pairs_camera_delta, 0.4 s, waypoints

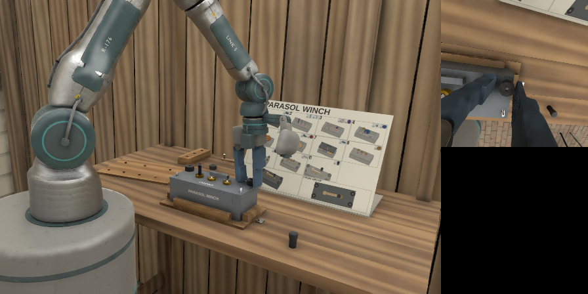R 94 93 1053, 4 98 22, 78 11 -62, 36. Base. Camera 465, 4 -96 -27

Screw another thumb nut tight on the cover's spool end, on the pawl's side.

position x=+5 y=-4 z=+10 rotation rx=+1.9 ry=-43.5 rz=-12.3 | base forward=+0 left=+0 turn_left=+0.0
